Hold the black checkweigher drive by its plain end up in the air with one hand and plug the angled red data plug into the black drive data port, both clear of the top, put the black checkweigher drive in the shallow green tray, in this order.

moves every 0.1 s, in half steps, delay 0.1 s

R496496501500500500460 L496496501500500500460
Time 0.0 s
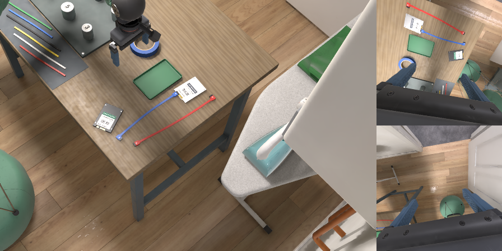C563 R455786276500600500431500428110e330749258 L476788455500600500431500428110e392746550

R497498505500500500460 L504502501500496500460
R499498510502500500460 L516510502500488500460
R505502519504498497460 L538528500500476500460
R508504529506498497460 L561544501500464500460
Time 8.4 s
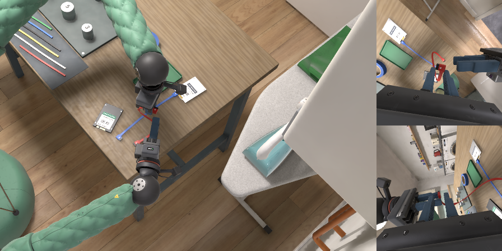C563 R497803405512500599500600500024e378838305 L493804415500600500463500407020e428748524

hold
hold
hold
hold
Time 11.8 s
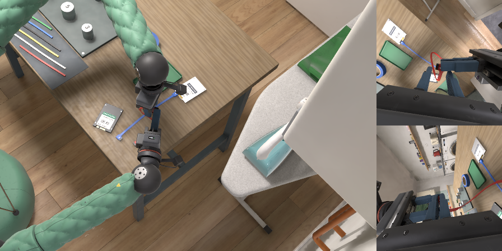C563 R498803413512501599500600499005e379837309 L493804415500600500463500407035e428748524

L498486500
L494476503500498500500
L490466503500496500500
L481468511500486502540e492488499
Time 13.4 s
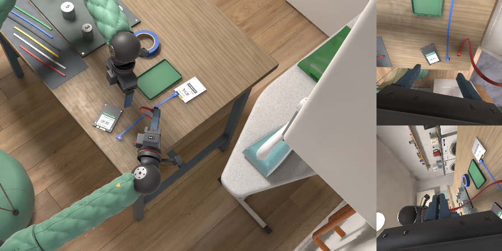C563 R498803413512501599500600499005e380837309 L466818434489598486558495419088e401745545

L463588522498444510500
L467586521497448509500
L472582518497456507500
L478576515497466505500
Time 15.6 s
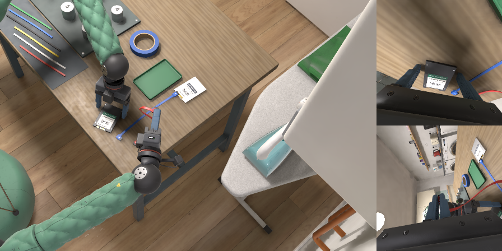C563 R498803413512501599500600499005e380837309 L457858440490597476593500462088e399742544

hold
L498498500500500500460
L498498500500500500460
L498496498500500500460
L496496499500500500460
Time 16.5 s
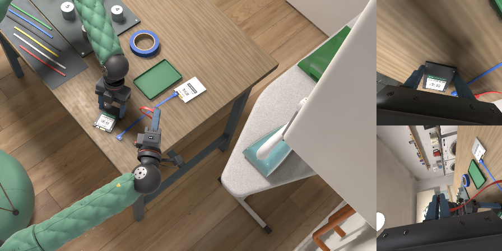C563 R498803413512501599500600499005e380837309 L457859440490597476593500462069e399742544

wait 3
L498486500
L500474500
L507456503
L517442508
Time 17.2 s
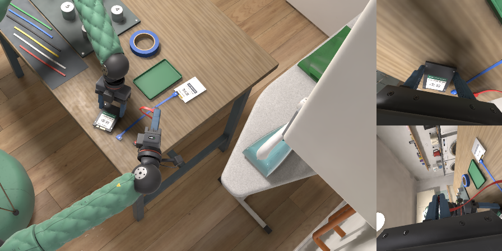C563 R498803413512501599500600499005e380837309 L457857440490597476593500462069e398741544

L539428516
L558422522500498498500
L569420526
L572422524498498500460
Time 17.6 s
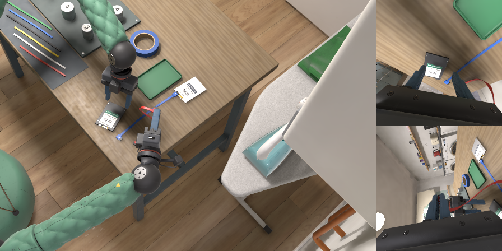C563 R497803413512501599500600499005e380837309 L465843443490597476593500463059e394740545

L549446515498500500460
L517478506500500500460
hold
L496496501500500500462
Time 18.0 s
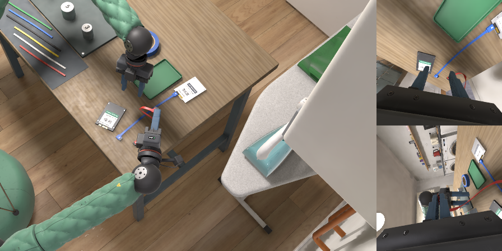C563 R498803413512501599500600499005e380837309 L476833447490596475593500463038e395741546

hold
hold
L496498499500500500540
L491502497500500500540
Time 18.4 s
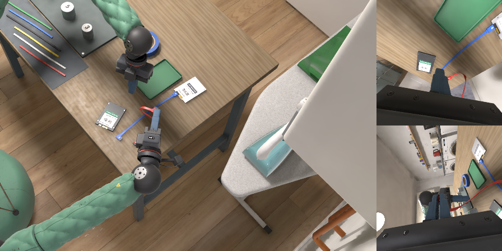C563 R498803413512501599500600499005e380837309 L476833447490596475593500463000e395742546

L483510496500502500540
R496496501 L473524492500502498540
L462534489502504498540
L454542487502504500540
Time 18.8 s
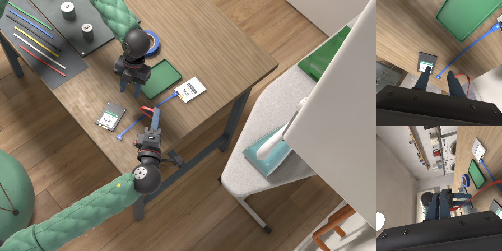C563 R498803413512501599500600499005e380837309 L473836446490596475593500462048e394742546

L449548485500504500500
L451548485500504500500
L458542488
L471534492500502500500
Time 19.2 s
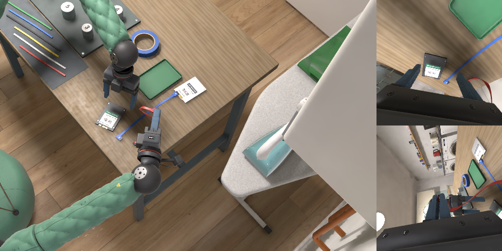C563 R498803413512501599500600499005e380837309 L464846443490597476591500459088e395741546

L483524496500502500500
L491514497
L496506499
hold
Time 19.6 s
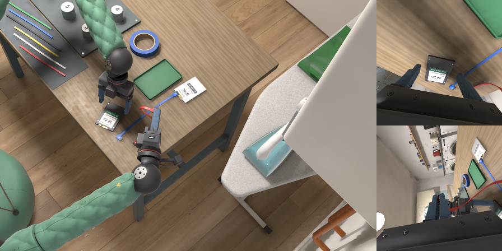C563 R498803413512501599500600499005e380837309 L460852442489597477591500458088e397742545

hold
hold
L498500500
L498506500
L498514500
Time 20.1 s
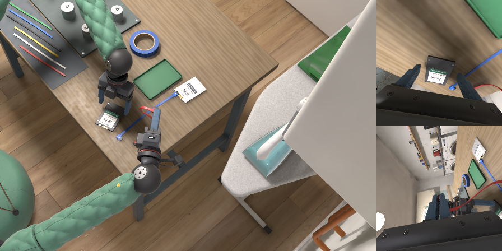C563 R497803413512501599500600499005e380837309 L460853442489597477591500458088e397742545

L496520501
L496520501
L498516500
L498508500
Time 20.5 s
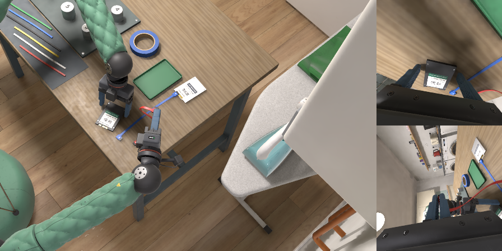C563 R498803413512501599500600499005e380837309 L460858442489597477591500458088e399743545

L498504500
hold
hold
L498498500500500500460
L498498500500500500460
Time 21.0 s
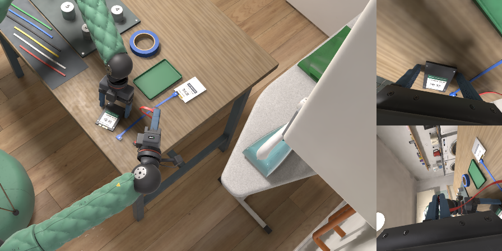C563 R497803413512501599500600499005e380837309 L460859442489597477591500458088e400744544

L498498500500500500460
L498498498500500498490
L498498498500500498490
L498498500500500500490
hold
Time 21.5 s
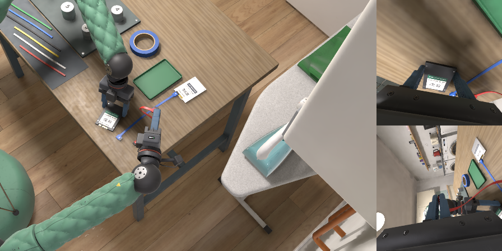C563 R497803413512501599500600499005e380837309 L460859442489597476591500458069e400744544

hold
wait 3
L496490499
L498478500
L507456503
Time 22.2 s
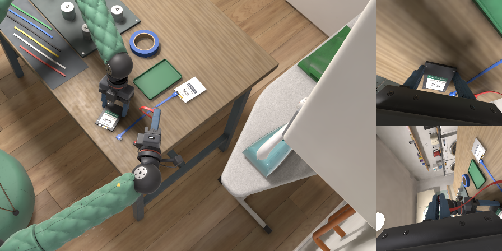C563 R498803413512501599500600499005e380837309 L460858442489597477591500458069e400744544

L515438508
L532424513500498500500
L548418521
L560414523500498500500
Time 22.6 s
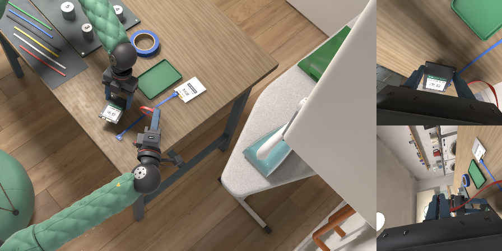C563 R497803413512501599500600499005e380837309 L465845444489597476591500459069e396742546

L564414525500498498500
L568416520500498498500
L570416512500496500500
R496496499 L574426497
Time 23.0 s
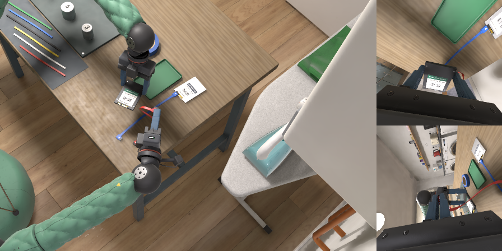C563 R498803413512501599500600499005e380837309 L479828448490597476592500460069e394742546

L581428486500498498500
L584432477498498498500
L583432476e575520463
L577438474500498498500
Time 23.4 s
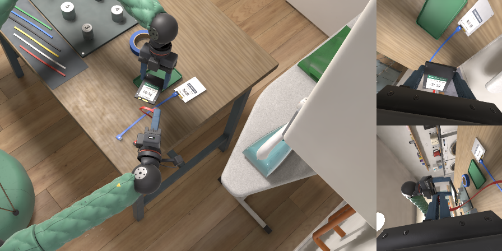C563 R498803413512501599500600499005e379837309 L496814445490596475592500462069e404744542

L571440471500496498500
L544458469
L522470468
L504484469
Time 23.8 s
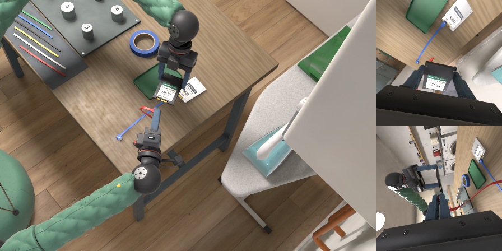C563 R498803413512501599500600499005e379837309 L509805440491596475593499464069e415745535

L493490477
L490496485
R496496503 L493496491
L495496495
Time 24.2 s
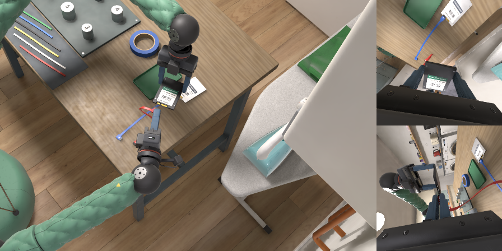C563 R497803413512501599500600499005e379837309 L509803435491596475593499464069e417744533

hold
R496496499 L496496499
R496496499
hold
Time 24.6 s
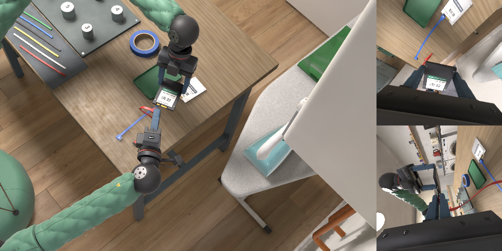C563 R497803413512501599500600499005e379837309 L508804435491596475593499464069e417744532

hold
R498496502
R499496504
R499496506502498500500
R499496506
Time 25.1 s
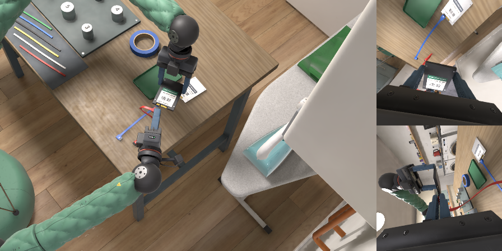C563 R498803414511501599500600499005e380837309 L508804435491596475593499464069e417744532

R499498508
R499496508
R499496508
R501496508
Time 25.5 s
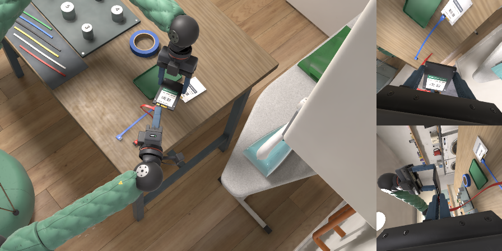C563 R498803415511500599500600500005e380837311 L509804435491596475593499464069e417744532

R501496510
R502496512
R500496516
R501496518
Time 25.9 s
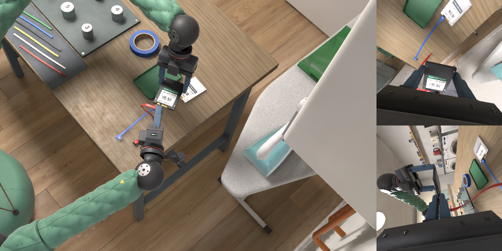C563 R499803416510500599500600500005e381837313 L509803435492597476593499464069e417744532

R503494518e510488525 L493496495
R503494518e509482521
R501494520e511480521
R501496518e509482519
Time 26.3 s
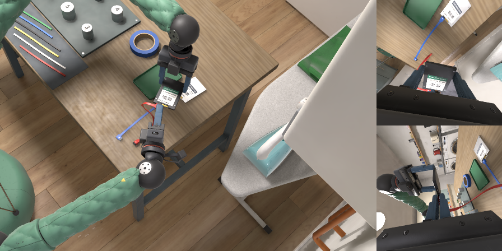C563 R500803417510500599500600500005e381835313 L509803436492597476593499464069e417744532

hold
hold
hold
hold
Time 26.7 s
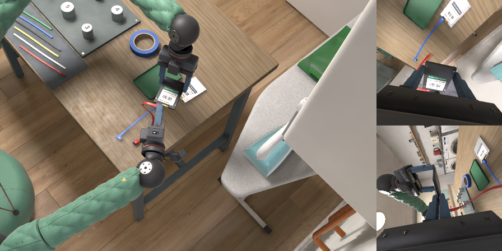C563 R500803418510500599500600500005e381833312 L509803436492597477593499464069e417743532

hold
R498494512
R497494509
R495494505
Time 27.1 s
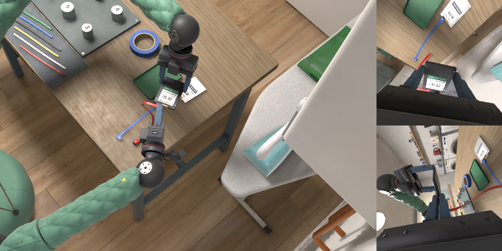C563 R500803418510500599500600500005e381833312 L509803436492597476593499464069e417743532

R494496501
R494496499
R495496497
R495496495
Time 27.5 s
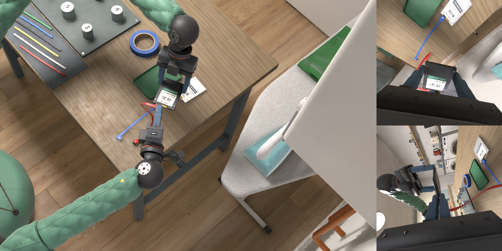C563 R499803417511500599500600500005e381833311 L509803435491597476593499464069e417744532

R493496493
hold
R495496495
hold
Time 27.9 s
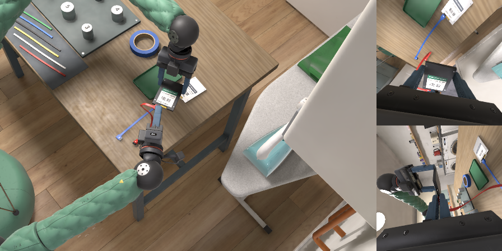C563 R499803416511500599500600500005e381834310 L508804434491596475593499463069e417744532

hold
hold
hold
hold
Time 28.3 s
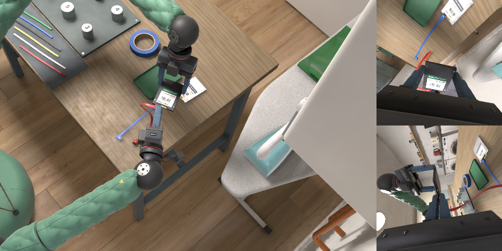C563 R499803416511500599500600500005e381834310 L508804434491596475593499464069e417744532

hold
hold
hold
hold
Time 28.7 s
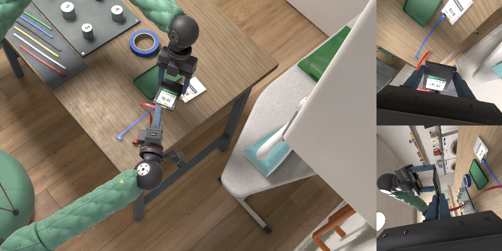C563 R499803416511500599500600500005e381834310 L508804434491596475593499464069e417744532

hold
hold
hold
hold
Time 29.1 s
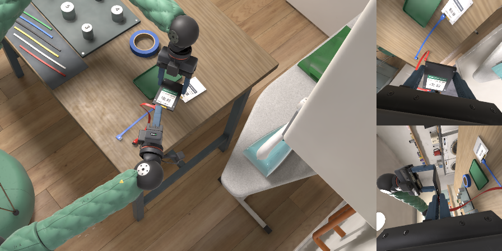C563 R499803416511500599500600500005e381834310 L508804434491596475593499464069e417744532

hold
hold
hold
hold
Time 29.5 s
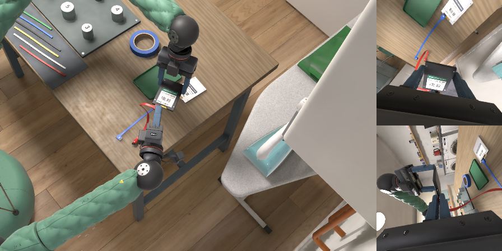C563 R499803416511500599500600500005e381834310 L508804434491596475593499464069e417744532

hold
hold
hold
hold
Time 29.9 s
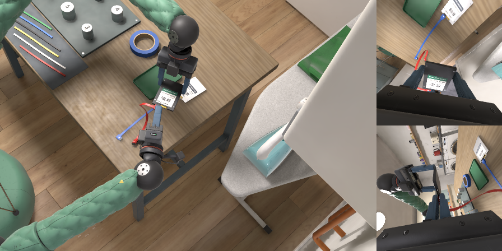C563 R499803416511500599500600500005e381834310 L508804434491596475593499464069e417744532

hold
hold
hold
hold
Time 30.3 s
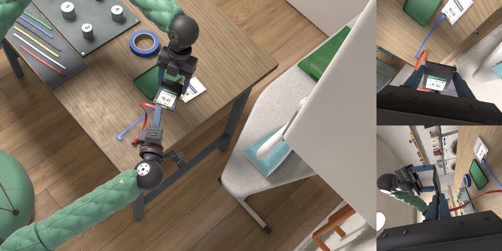C563 R499803416511500599500600500005e381834310 L508804434491596475593499464069e417744532

hold
hold
hold
hold
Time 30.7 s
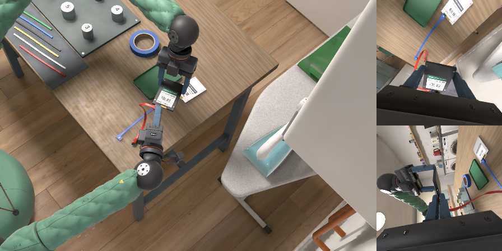C563 R499803416511500599500600500005e381834310 L508804434491596475593499464069e417744532

hold
hold
hold
hold
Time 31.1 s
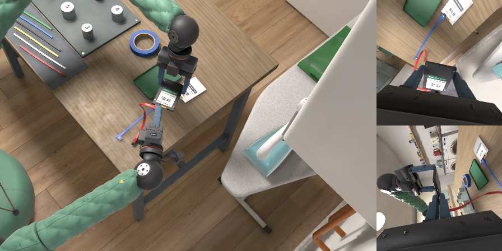C563 R499803416511500599500600500005e381834310 L508804434491596475593499464069e417744532

hold
hold
hold
hold
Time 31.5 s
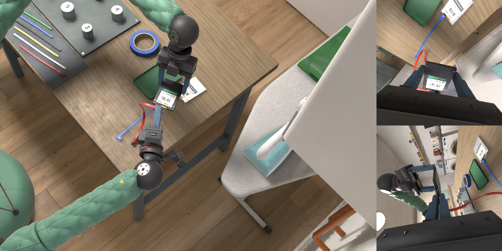C563 R499803416511500599500600500005e381834310 L508804434491596475593499464069e417744532

hold
hold
hold
hold
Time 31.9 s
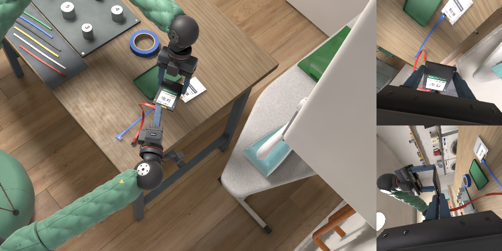C563 R499803416511500599500600500005e381834310 L508804434491596475593499464069e417744532

hold
hold
hold
hold
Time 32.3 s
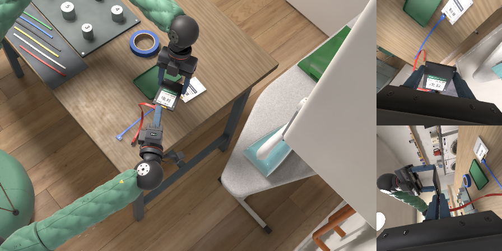C563 R499803416511500599500600500005e381834310 L508804434491596475593499464069e417744532

hold
hold
hold
hold
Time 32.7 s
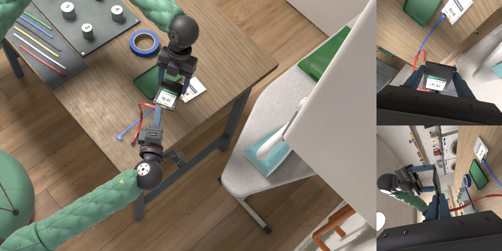C563 R499803416511500599500600500005e381834310 L508804434491596475593499464069e417744532

hold
hold
hold
hold
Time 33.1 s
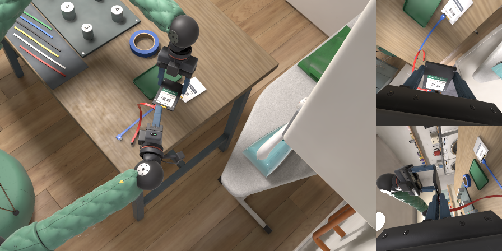C563 R499803416511500599500600500005e381834310 L508804434491596475593499464069e417744532

R498496498
R498496500500500500521
hold
R496496501
hold
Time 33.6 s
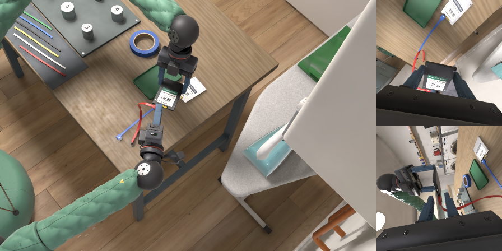C563 R499803416511500599500600500026e381834310 L509804435491596475593499464069e417744532

hold
R495496495
R496496488 L496498503
R494496477 L495504509500502500500
R491496469 L493514521500506500500
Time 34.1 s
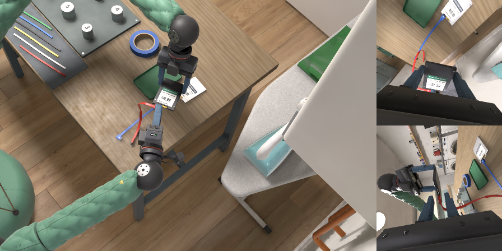C563 R499803415511500599500600500026e380834310 L509804435491596475593499464069e417744532

R489496455 L492532542500510500500
R490496447 L491548560500514500500e498534525
R491498441 L489560572500518500500
R490496443 L487566579502520500500
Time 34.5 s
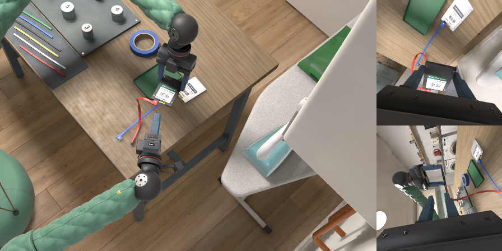C563 R498803407511500599500600500026e378835304 L508811443490596475591499458069e415748537

R491496453 L486568581502520500500
R494496471 L488566581502518500500
R496496486 L488566581502518500500
L488568583502520500500
